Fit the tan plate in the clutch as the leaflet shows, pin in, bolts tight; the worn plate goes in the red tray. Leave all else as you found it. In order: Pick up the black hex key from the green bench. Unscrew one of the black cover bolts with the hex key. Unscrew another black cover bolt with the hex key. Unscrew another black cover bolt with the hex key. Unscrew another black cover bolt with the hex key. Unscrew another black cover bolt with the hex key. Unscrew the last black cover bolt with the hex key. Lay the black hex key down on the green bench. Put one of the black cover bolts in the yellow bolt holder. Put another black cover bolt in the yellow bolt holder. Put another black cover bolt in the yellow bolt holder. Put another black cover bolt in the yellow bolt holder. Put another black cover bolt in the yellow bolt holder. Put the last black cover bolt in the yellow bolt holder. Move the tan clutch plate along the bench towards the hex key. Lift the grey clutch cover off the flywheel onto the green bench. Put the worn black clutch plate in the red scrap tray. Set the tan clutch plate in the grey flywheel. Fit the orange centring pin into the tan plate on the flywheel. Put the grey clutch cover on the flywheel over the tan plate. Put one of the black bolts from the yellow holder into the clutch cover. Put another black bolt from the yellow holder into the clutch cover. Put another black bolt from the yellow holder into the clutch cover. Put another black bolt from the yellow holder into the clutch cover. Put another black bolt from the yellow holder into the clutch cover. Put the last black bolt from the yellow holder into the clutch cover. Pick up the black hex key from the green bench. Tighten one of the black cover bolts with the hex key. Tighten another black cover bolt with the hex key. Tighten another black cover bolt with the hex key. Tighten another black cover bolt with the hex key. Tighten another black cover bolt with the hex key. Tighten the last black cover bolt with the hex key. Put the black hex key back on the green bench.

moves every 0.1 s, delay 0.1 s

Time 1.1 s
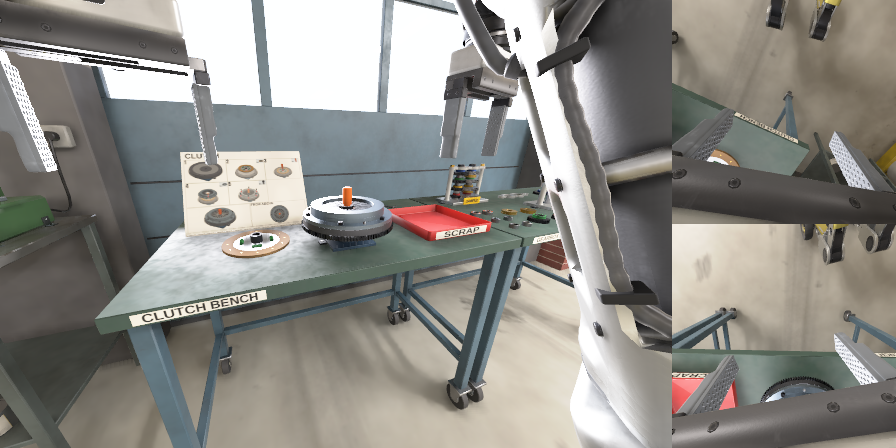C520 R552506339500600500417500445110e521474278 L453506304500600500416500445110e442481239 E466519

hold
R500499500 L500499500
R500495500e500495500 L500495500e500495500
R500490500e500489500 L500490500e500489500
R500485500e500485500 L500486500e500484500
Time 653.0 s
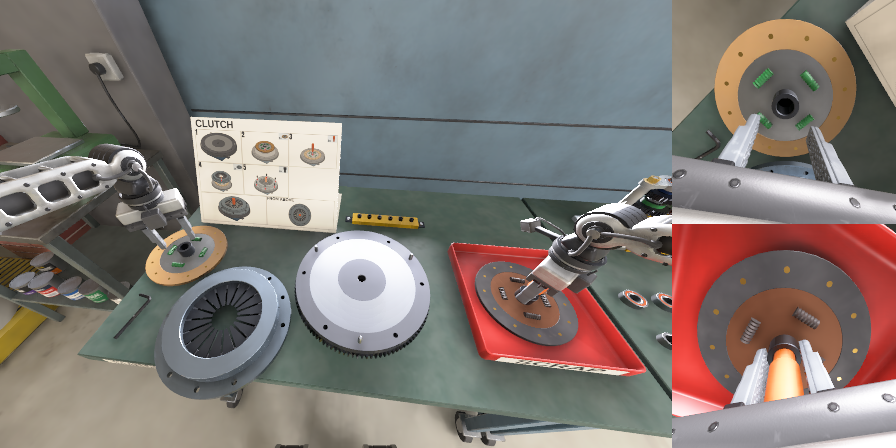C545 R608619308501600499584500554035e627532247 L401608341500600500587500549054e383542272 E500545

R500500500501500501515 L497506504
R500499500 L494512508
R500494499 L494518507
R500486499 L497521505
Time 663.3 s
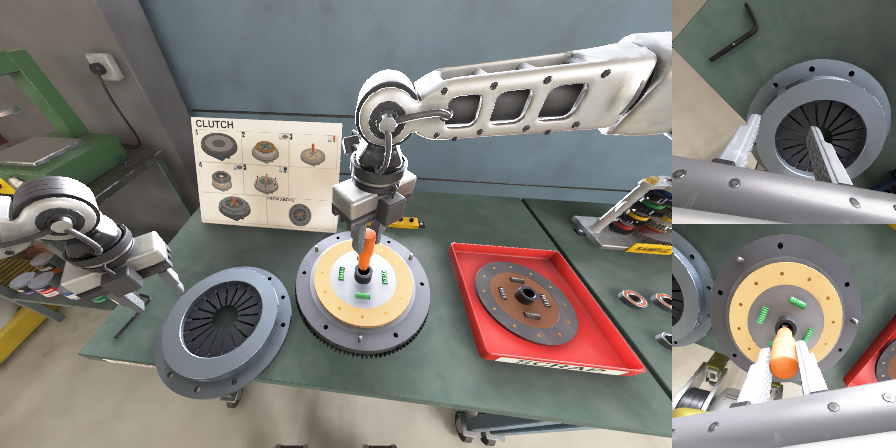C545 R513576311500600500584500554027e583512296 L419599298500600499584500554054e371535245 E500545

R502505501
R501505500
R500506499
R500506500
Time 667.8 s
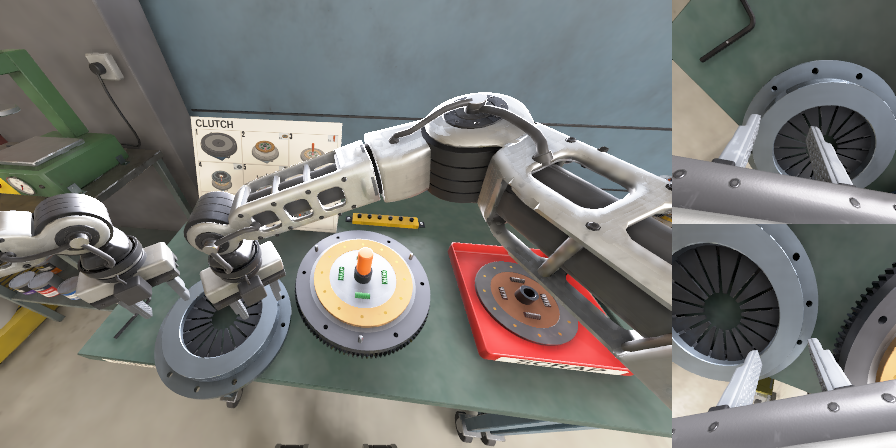C545 R464605297500600500584500554054e533528301 L419605298500600500584500554054e371536246 E500545

hold
hold
R500509500500500500522 L500508500500500500522
R500517500 L500517500
R500521500 L500522500
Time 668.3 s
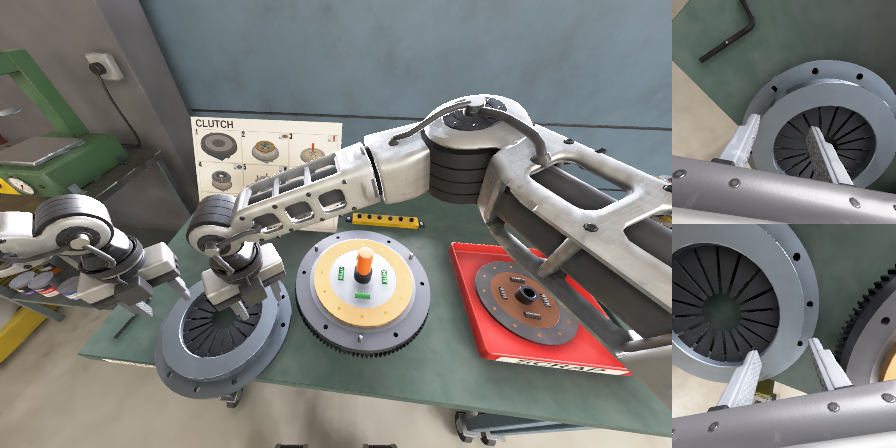C545 R464608297500600500584500554076e532530301 L419607298500600500584500554076e371537246 E500545

R500521500 L500522500
R500519500 L500518500
R500515500 L500514500
R500508500 L500508500
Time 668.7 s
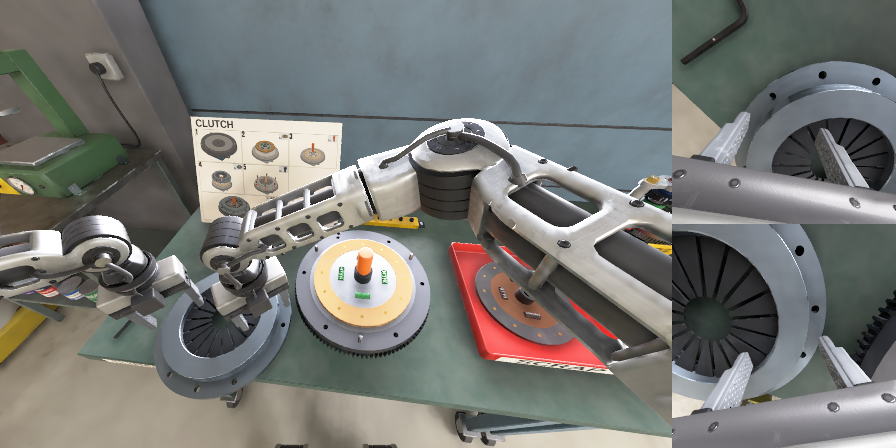C545 R464616297500600500584500554076e531535300 L419616298500600500584500554076e372540248 E500545

hold
R500500500
hold
R500500500500500500460 L500500500500500500460
R500500500500500500460 L500500500500500500460
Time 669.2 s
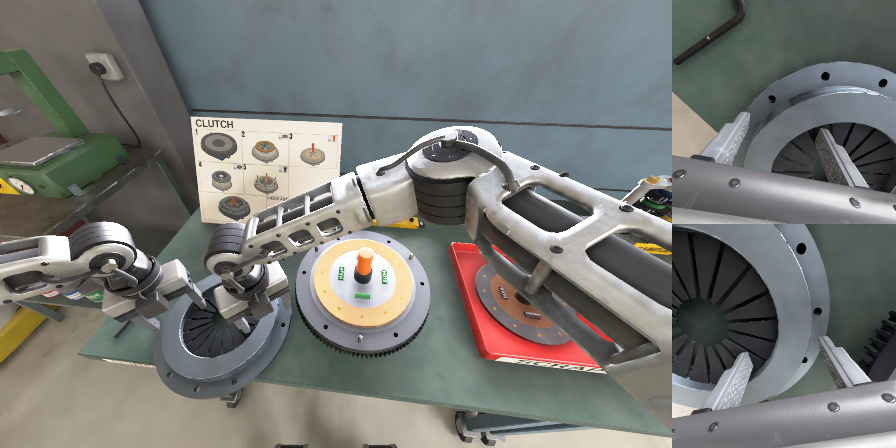C545 R464617297500600500584500554076e531535300 L419617298500600500584500554076e372540248 E500545

R500500500500500500460 L500500500500500500460
R499499498500499500490 L501499501501499500490
R498499496499498500490 L501499503501498500490
R498499496499497500490 L501499503501497499490
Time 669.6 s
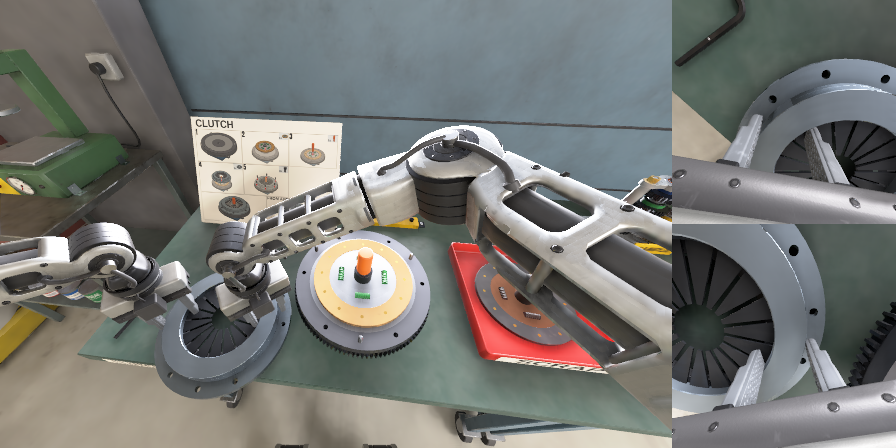C545 R465618298501600500586499551048e531535300 L418618297500600500586501551049e372540248 E500545

R498499496500496501490 L501499503501496499490
hold
R498499495499495500500
R499499494499494500500 L500499505501494500500
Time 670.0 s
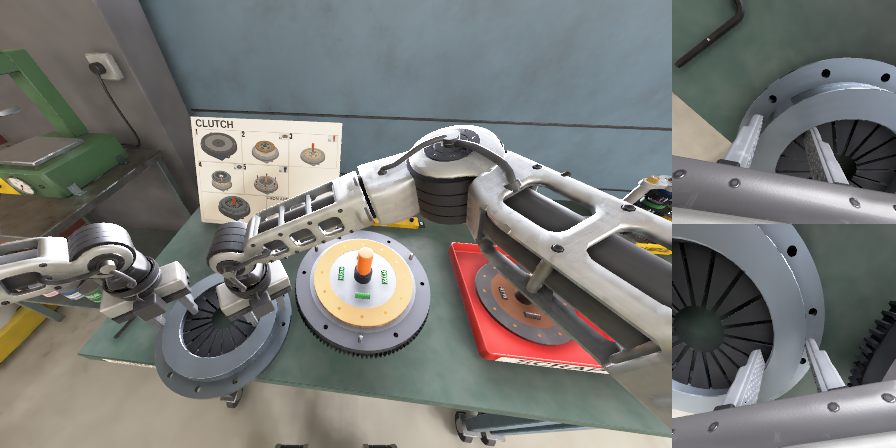C545 R465618298500600501586499550047e531535301 L418618297500600499586500551048e372540248 E500545

R500499492499492500500 L499499507501493500500
R501499490499490500500 L498499509501491500500
R502498489499489500500 L497498510501490500500
R503493488 L497493510502490501500
R503486488 L496486511
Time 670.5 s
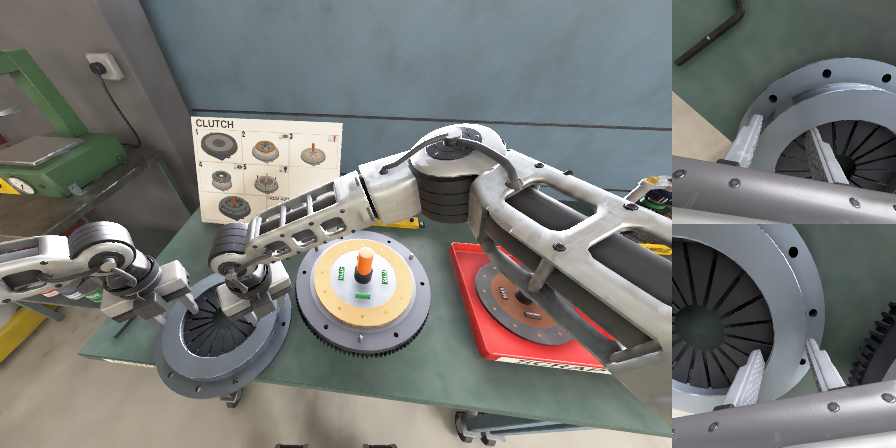C545 R465617299499600503585500552048e532534301 L419617297501600497585500552049e372540248 E500545

R502474488 L496473511
R502464488 L495461511
R503457488 L497454511
R505452488497491499500 L498450512
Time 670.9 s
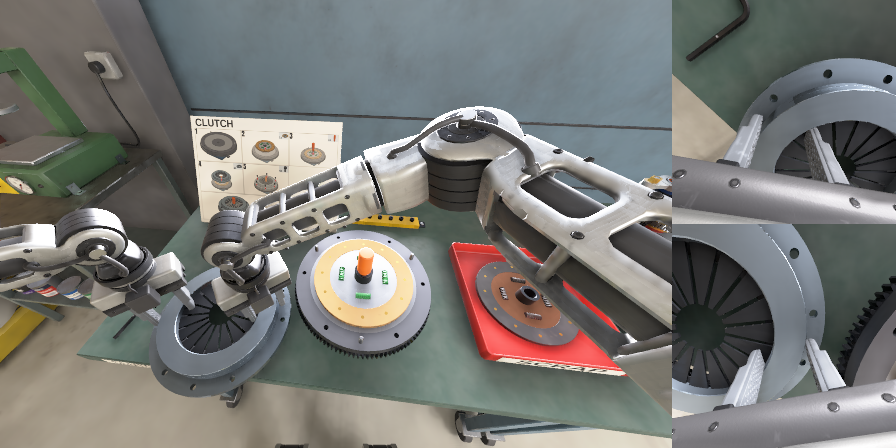C545 R466608298499600503585499552048e535527301 L419608297501600496585501552049e371537246 E500545

R507450489 L500448512e499487502
R510452489 L503449512
R519457491 L513454514
R529462493 L523460515
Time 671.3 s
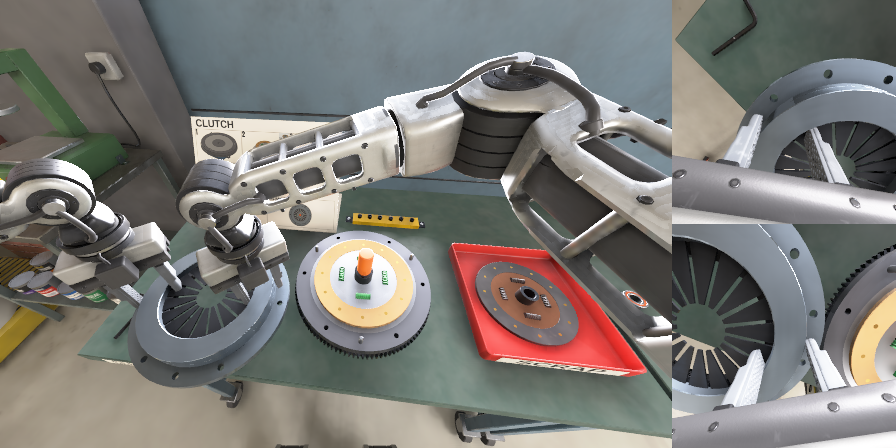C545 R469589299500600503585499552048e541517301 L422590298501600496585501552049e372534249 E500545

R537468494 L530465517
R540472495 L534469517
R541474495 L535472518505492501500
R542474495497491499500 L535472518
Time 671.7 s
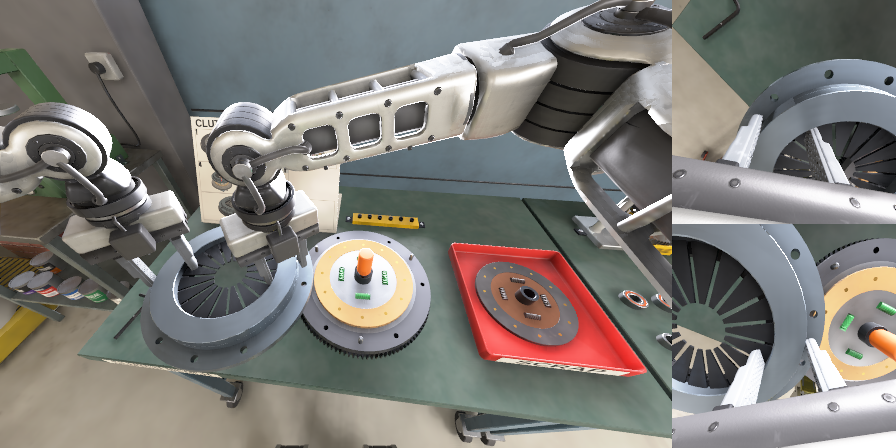C546 R481579301500600503585499552048e553512302 L435580300500600495585502552050e376534261 E500545

R543476495 L536474517
R544479496496491499500 L537477517
R545484497 L538482518e530489534
R546489497496492499500 L539487518506492501500e532488532
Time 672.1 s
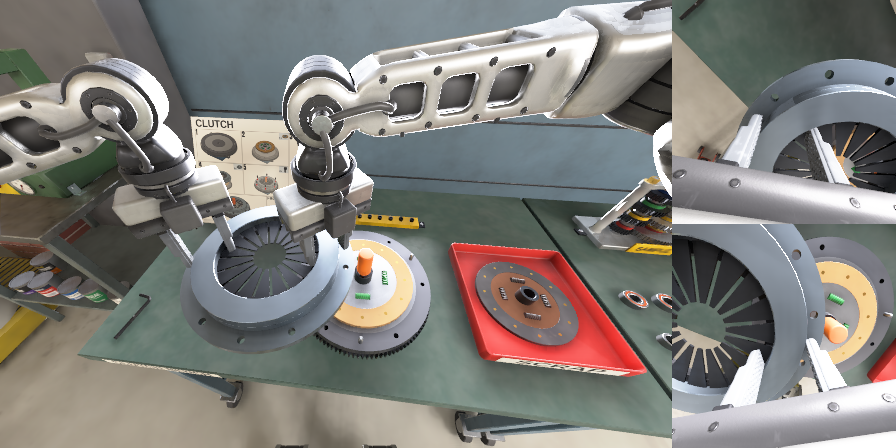C545 R499571304500600503586499552049e571509299 L453572303501600495586502552050e387532279 E500545

R546493497 L540490518
R546494498e542503482 L540491518
R546494498e541503479 L540492518
R545496497e539506478 L539494518
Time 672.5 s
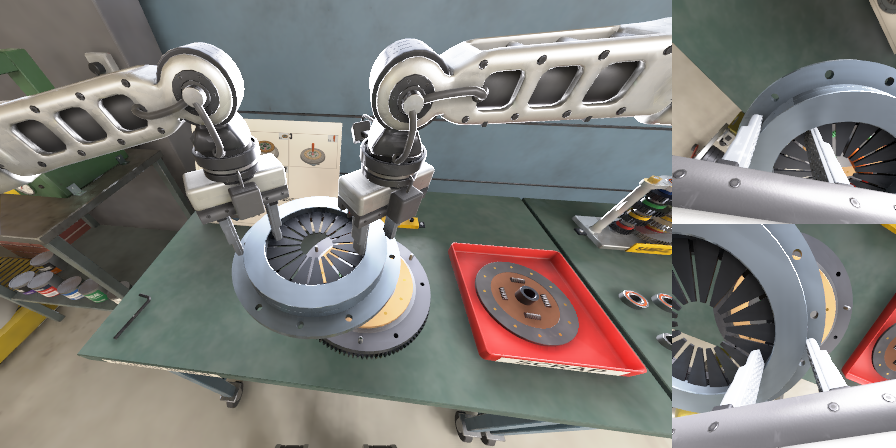C546 R520570307500600503586499551049e593510290 L474570307500600496586502551050e407529295 E500545

R541502496e534508479 L535500517
R534510496 L528507516
R521517494496492499500 L515515513
R510521492 L504519512
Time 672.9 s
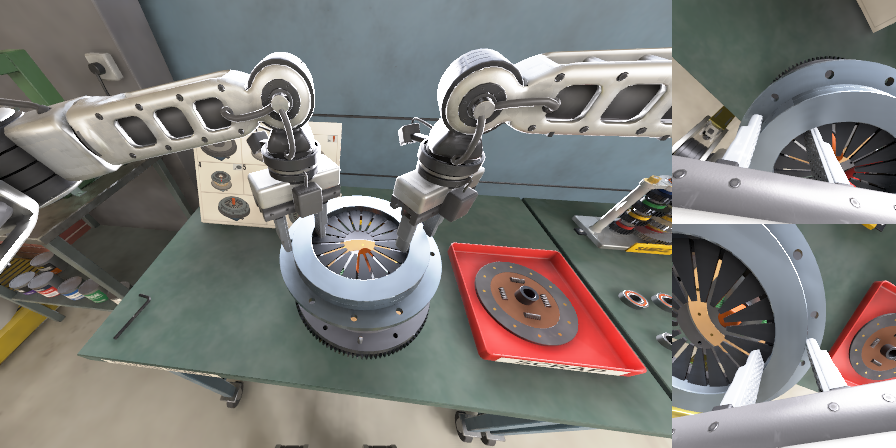C546 R536574310500600503586499551049e603515284 L489575310500600496586502551050e419532301 E500545

R504522490 L498520510
R502521490 L496518510504492501500
R502518490 L496515510
R501513491 L495510510
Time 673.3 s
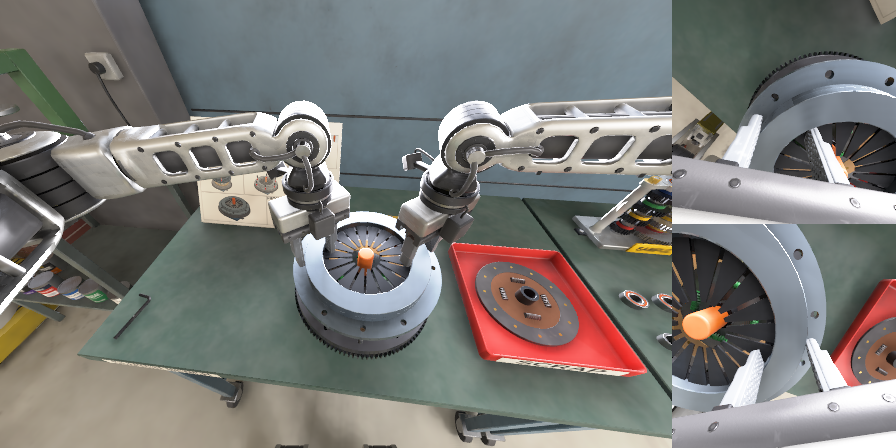C546 R537584310500600503586499551049e604520284 L491585310501600496586501550050e419536301 E500545

R501505490 L495503509
hold
hold
hold
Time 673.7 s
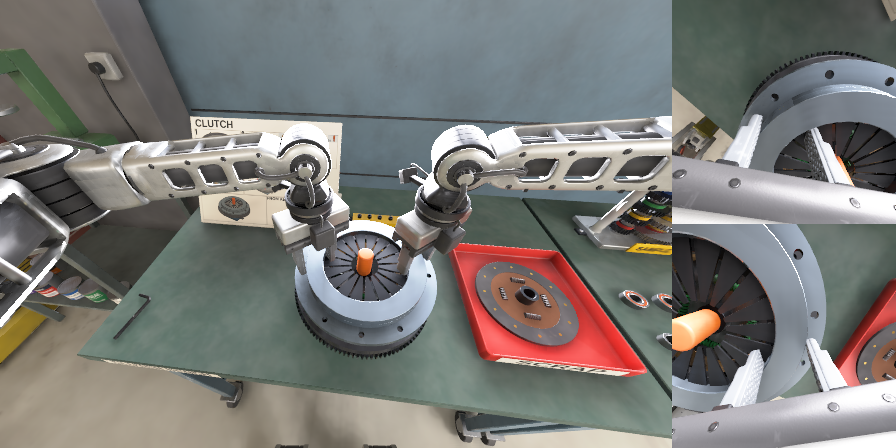C546 R537589310500600503586499552049e604522285 L491590310501600496586501551050e419539300 E500545

R501498492497492500500 L495495510505491501500
R500501493497491500500 L494499510505490501500
R501502493 L494500510
R501502492 L495499510504491501500
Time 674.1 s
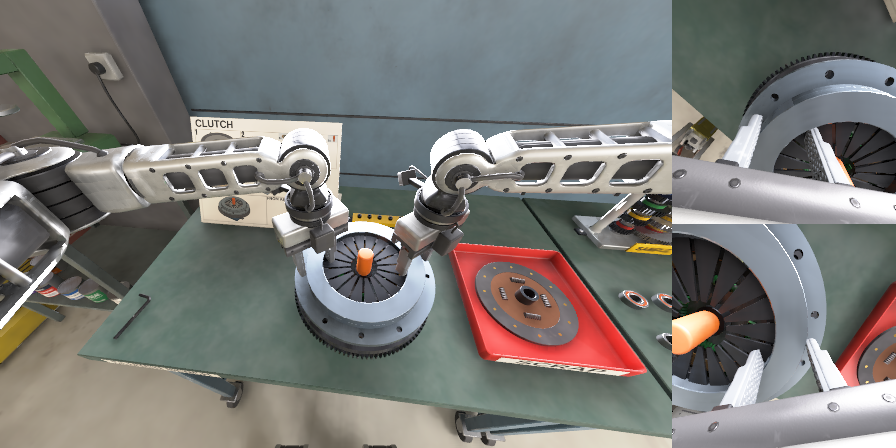C546 R537591311499600503585499553049e604523285 L490592310501600497585501552050e419540300 E500545

R501502491 L495499510
R502501490 L495499510
hold
R501496491 L495493510
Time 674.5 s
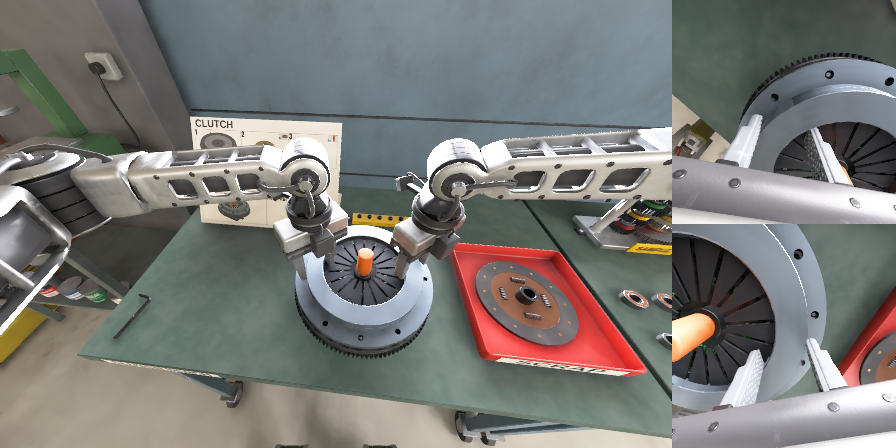C546 R537594311499600503585499553049e604525285 L490595310501600496586501552050e419541300 E500545

hold
hold
R502497491 L496495510
R502500491 L496498510
R501501491 L495498510
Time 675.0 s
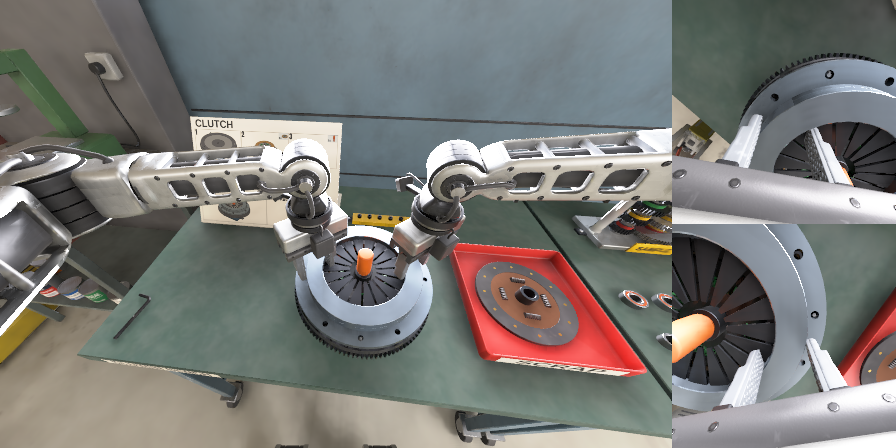C546 R537595311499600503585499553049e604525286 L490595310501600497585501552050e419542300 E500545

R501500491 L495497510
R501499491 L495497510
R501498491 L495498510
hold
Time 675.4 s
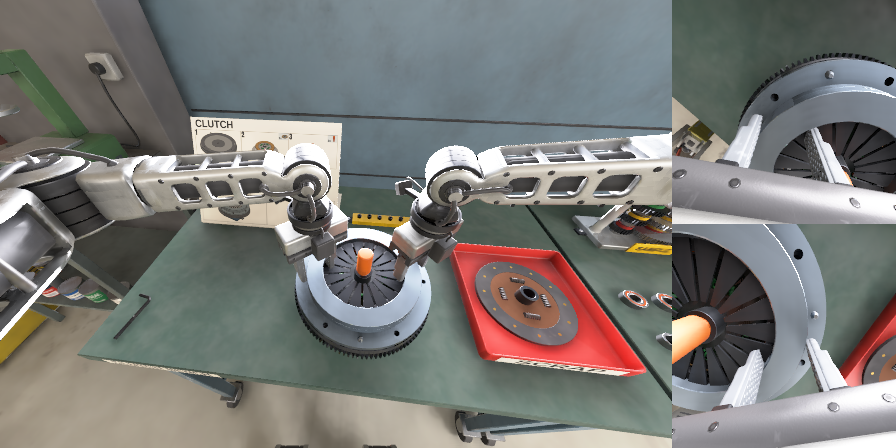C545 R537596311499600502585500553049e604526286 L490596311500600496585502552050e419542300 E500545

R501499491
L496498511
hold
R502499491497493498522 L496498511505492500522
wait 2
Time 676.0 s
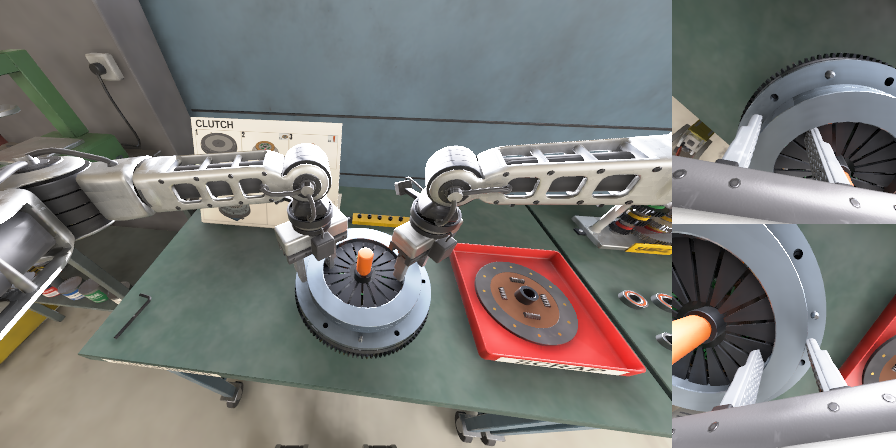C545 R537596309500600500584500555067e604526286 L490596312500600498584501555071e419542300 E500545

hold
R500498500 L498498503
R500492500500499500500 L497492503
R500485500 L497484503501498501500
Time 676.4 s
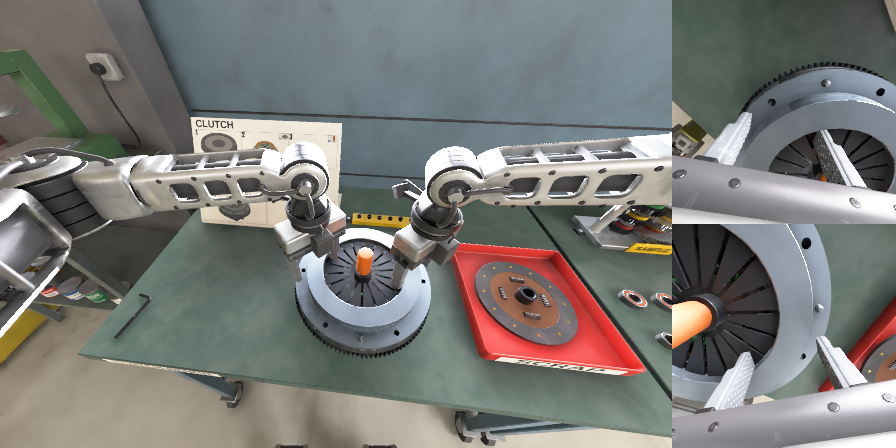C545 R537596309500600500582500558071e604525286 L490596313501600499582500557072e418542300 E500545

R500481499 L497480503
R500483499e500489498 L498481502
R500491500 L500490500
hold
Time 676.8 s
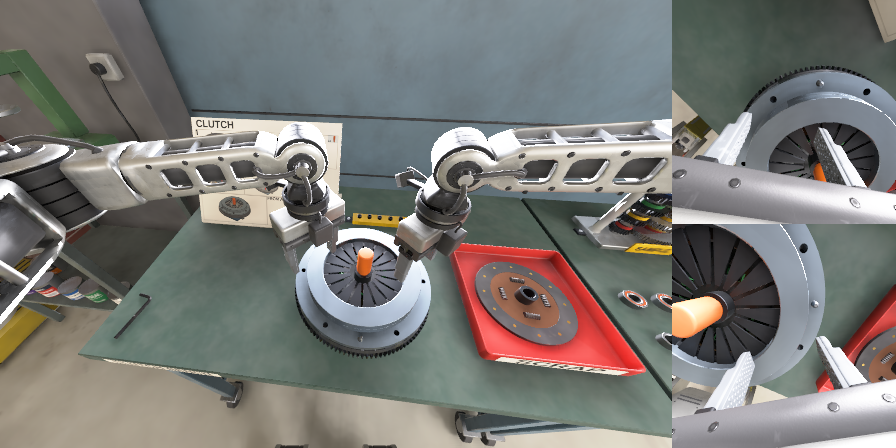C545 R537588309500600500581500558071e604522285 L489589313500600500581500558072e418538301 E500545

hold
hold
R503500516501506500460 L485497501500503500500
R506501533502513501460 L467493503500507500500
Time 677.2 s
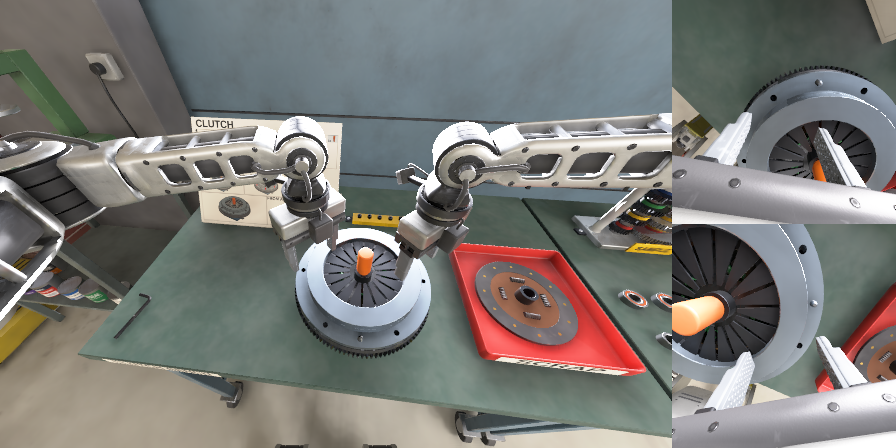C545 R538588312500600501583500555063e604522285 L487588314500600500582500557072e416538300 E500545

R508502548503521502460 L452490505500511500500
R510504558504528502489 L443489506500515500500
R512511562505534501500 L438487506500518500500
R513520562506536500500e481509515 L436487506499521500500
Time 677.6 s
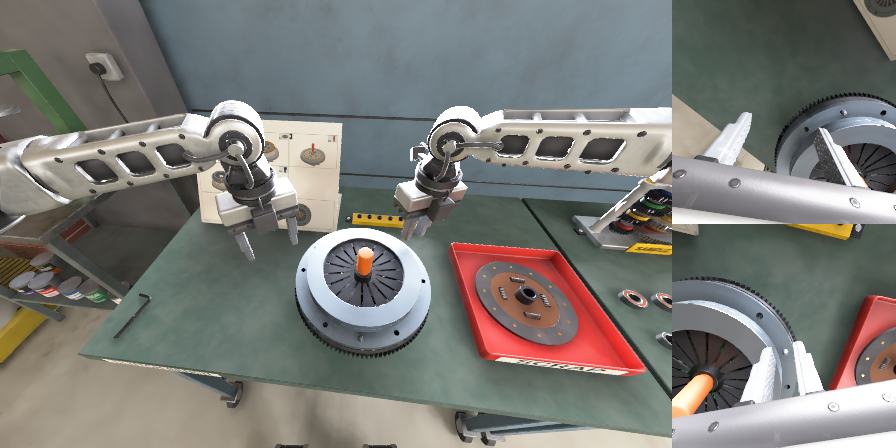C545 R542591335499600506598500518022e600525289 L463583316500600501593500538072e397535288 E500545

R513527561506536500500e476510517 L436487507499523500500
R513530559506534499500 L436486507500523500500
R512531556506529499500 L438487506500522500500
R511530552505524499500 L440488506500522500500
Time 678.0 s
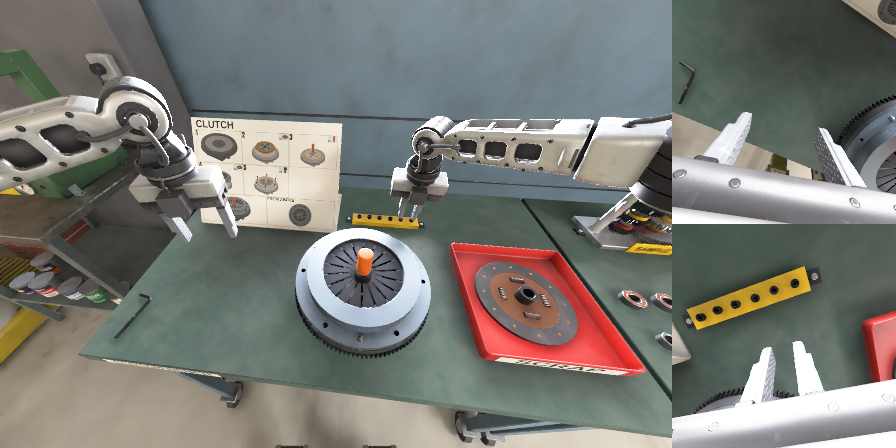C545 R548604360504599513595500469022e587531297 L435577319501600500600499505072e381533272 E500545

R508530539503517499500 L440488507500522500500
R505531524502509499500 L438487507500521501500
R502528512502504499500 L441488505500518501500
R500522505 L447489505500514500500
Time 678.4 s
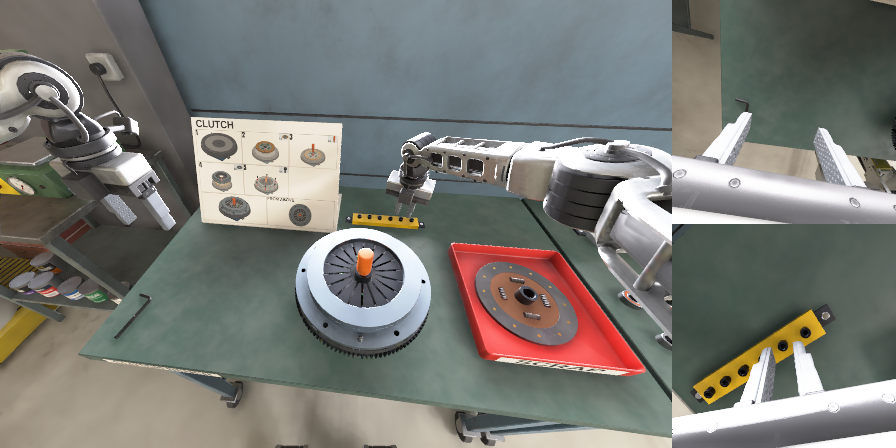C545 R551615372508599514588500453022e576539301 L411573322500600500598500478072e376532262 E500545

R500513501 L459491504500510500500
R500505500 L473494503500506501500
L486497502501503501500
hold
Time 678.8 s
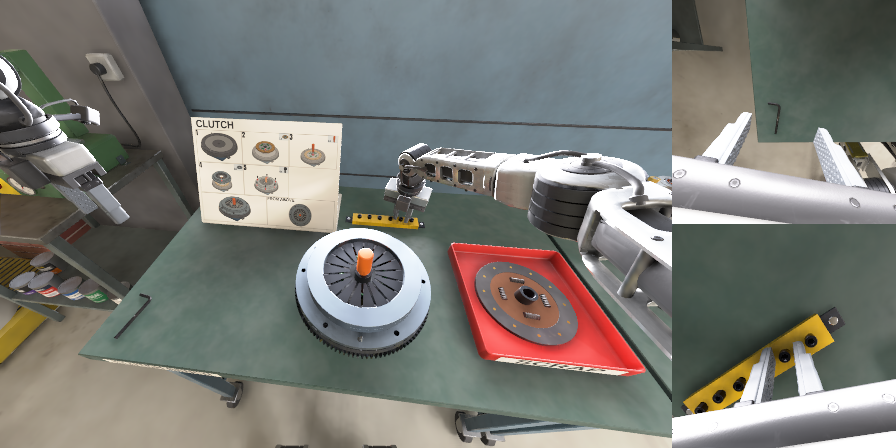C545 R551620372508599515588500453022e573543301 L395569323500600500594500465072e374531256 E500545

L500500500500500500500
R500500500
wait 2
R500500500500500500478
hold
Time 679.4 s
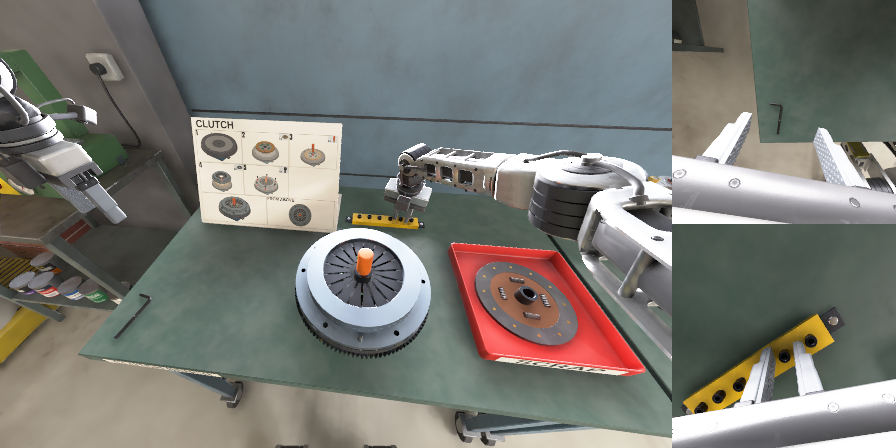C545 R551620372508599515588500453022e573543301 L395569323500600500594500465072e374531256 E500545

hold
hold
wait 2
R500496500
R500485500
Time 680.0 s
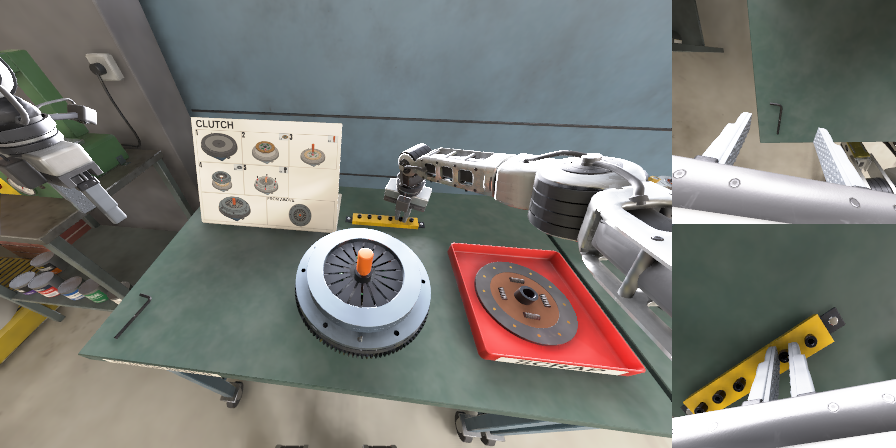C545 R551620372508599515588500453012e573543301 L395569323500600500594500465072e374531256 E500545

R499474498
R496468491500501500500
R492466482500502500500
R485465469499503500500
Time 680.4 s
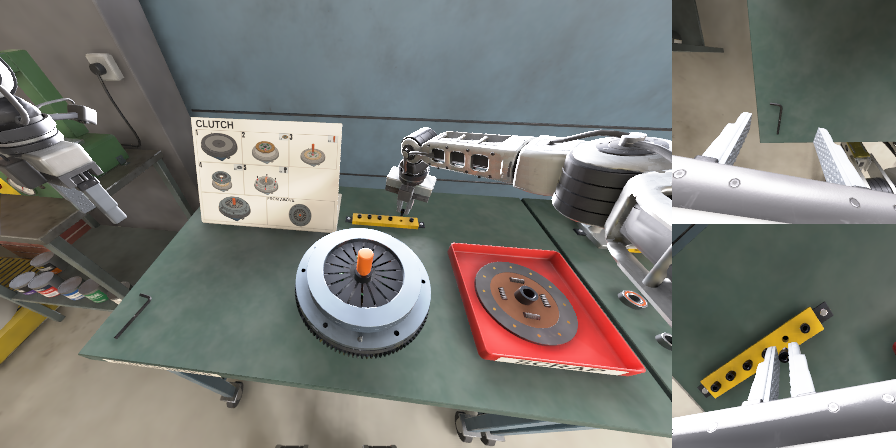C545 R550609370509598516588500452012e578537301 L395569323500600500594500465072e374531256 E500545

R480465459499505500500
R479466456499506500500
R479467455499506500500
R478470454499506500500
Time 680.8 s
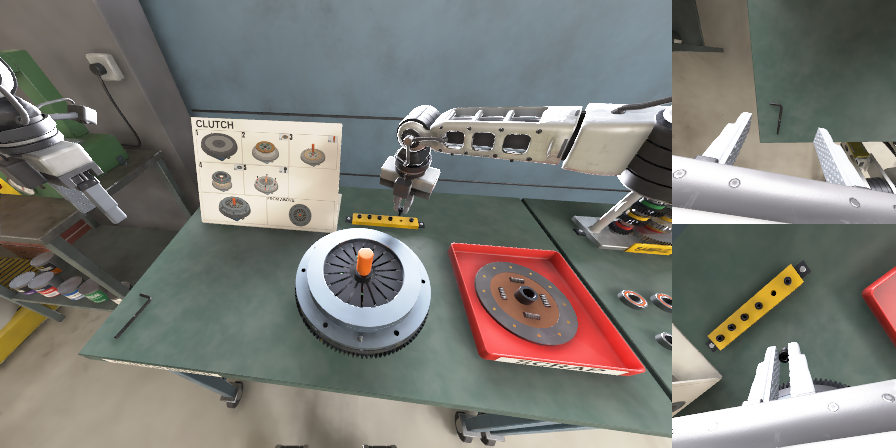C545 R540592350510598515583500445012e588524296 L395569323500600500594500465072e374531257 E500545

R479481457499506500500e503483496
R484504468499504500500
R490521481
R495524492 L500500501
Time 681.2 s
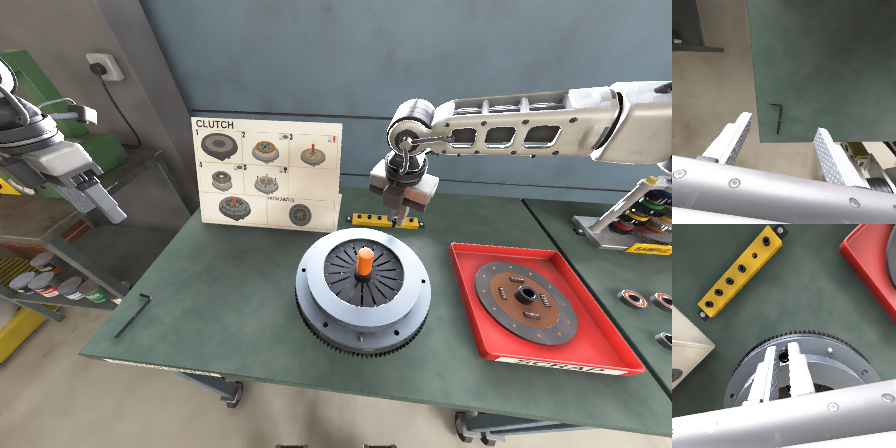C545 R533591336511598514580500440012e589521296 L395569323500600500594500465072e374531257 E500545

R499517498
R500508500
hold
hold
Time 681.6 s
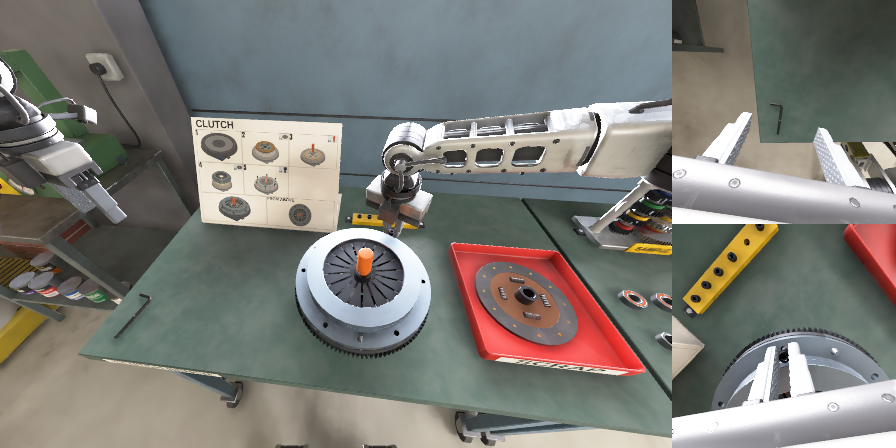C545 R533595336511599513580500440012e589524296 L395569323500600500594500465072e374531257 E500545

hold
R500501500
R500502500
R500503500
R500503500
R500503500
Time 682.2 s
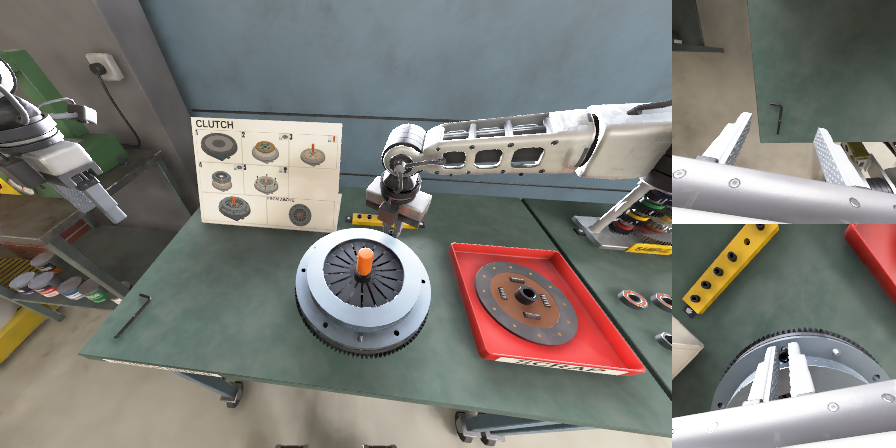C545 R533596336511599514580500440012e588524296 L395569323500600500594500465072e374531257 E500545

R500504500
R500505500
R500505500
R500503500
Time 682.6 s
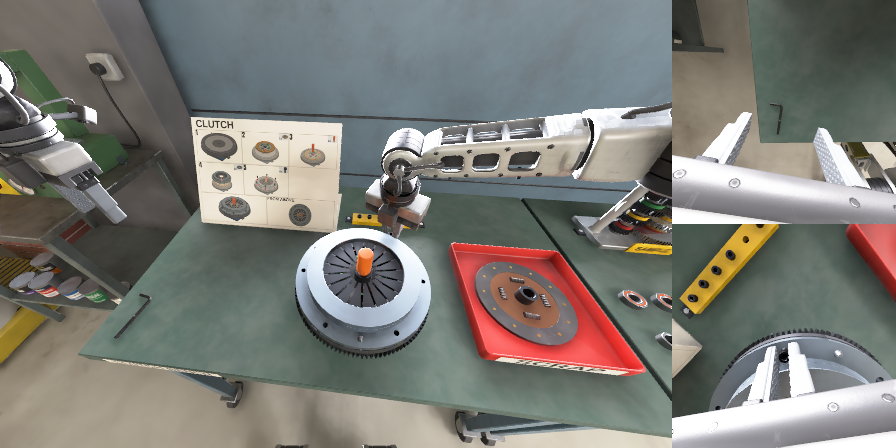C545 R532598336511599513580500440012e588525296 L395569323500600500594500465072e374531257 E500545

R500502500
R500501500
hold
hold
R500501500500501500510
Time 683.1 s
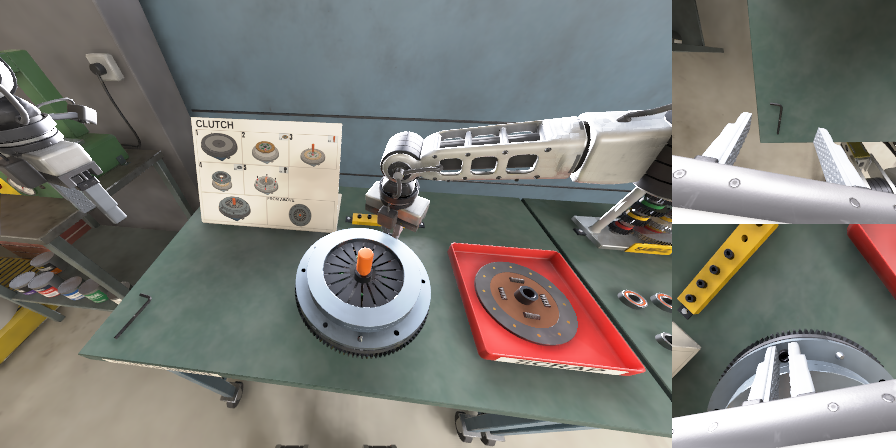C545 R533599336511599514580500440012e588525296 L395569323500600500594500465072e374531257 E500545

hold
R500501500
hold
R500498500
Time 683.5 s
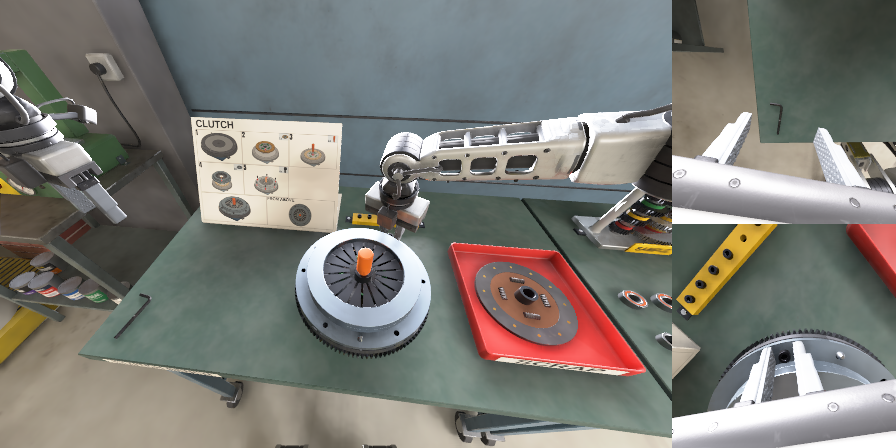C545 R533599336511599513579500439022e588526296 L395569323500600500594500465072e374531257 E500545

R500494500
R501489501
R501483502
R501481505500497500500
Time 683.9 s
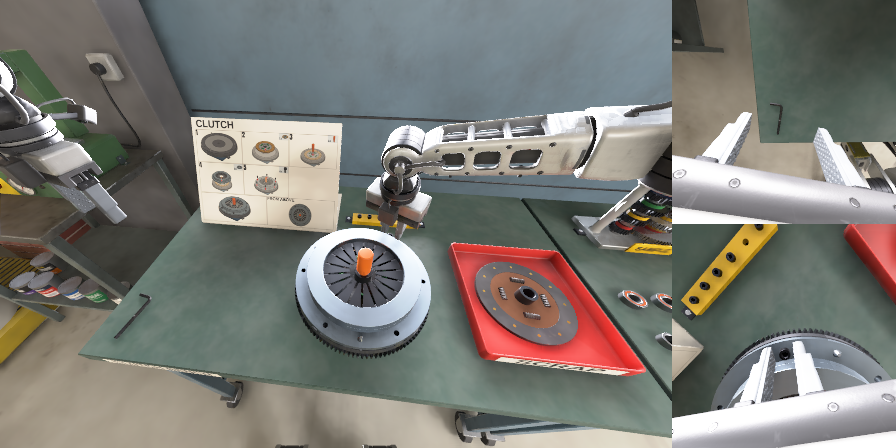C545 R533595336511599513579500439022e589523296 L395569323500600500594500465072e374531257 E500545

R501484514501490500500
R501492526501480500500
R500507537502465500500
R500517542502456500500
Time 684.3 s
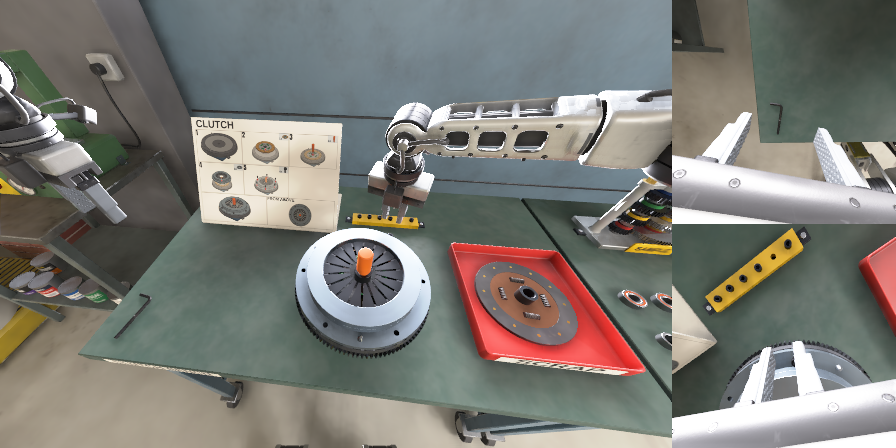C545 R533591345507598517591500459022e588522296 L395569323500600500594500465072e374531257 E500545

R501519537503460500500
R500517530503466500500
R499516526503468500500
R499516527502469500500
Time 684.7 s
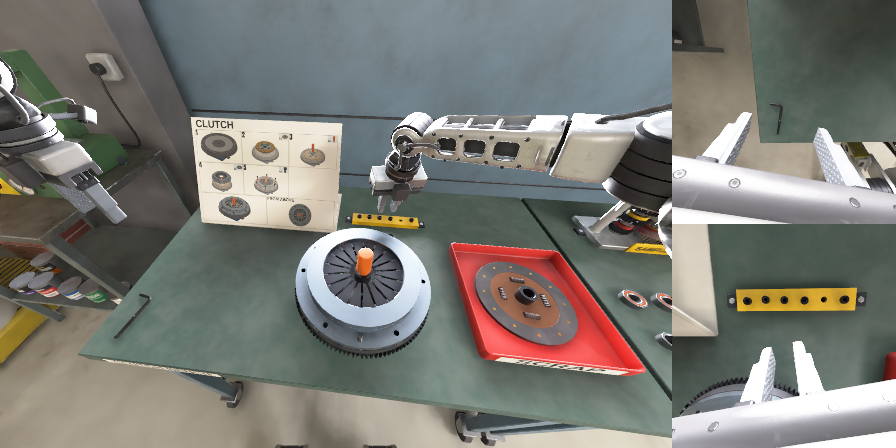C545 R534599360497598521599500515022e586529298 L395569323500600500594500465072e374531257 E500545

R500521531502469501500
R501526534502468501500
R500529525502477501500
R500532511501490500500
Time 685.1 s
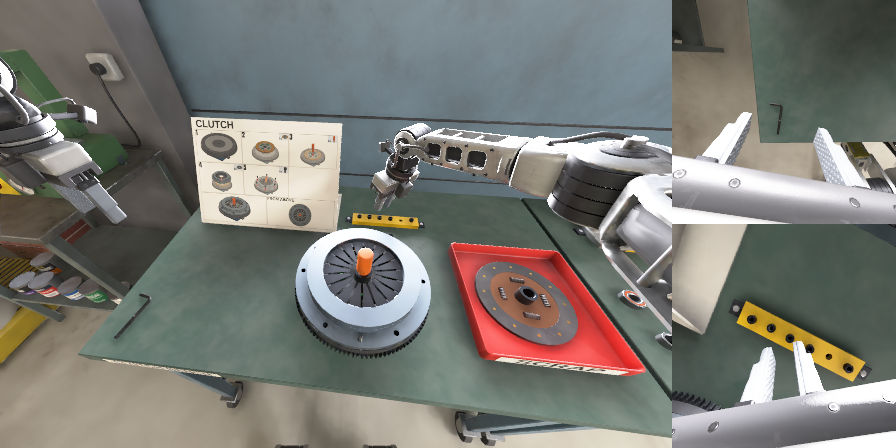C545 R534610373485597518580501559022e575541301 L395569323500600500594500465072e374531256 E500545

R500529503
R500522500
R500512500501500500500
hold
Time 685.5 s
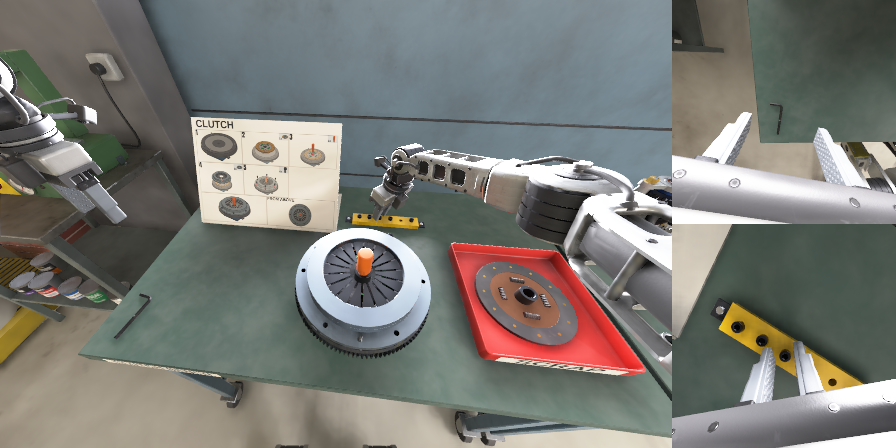C545 R534620374485597518579500561022e571546301 L395569323500600500594500465072e374531257 E500545

hold
R500500500
hold
R500500500500500500478
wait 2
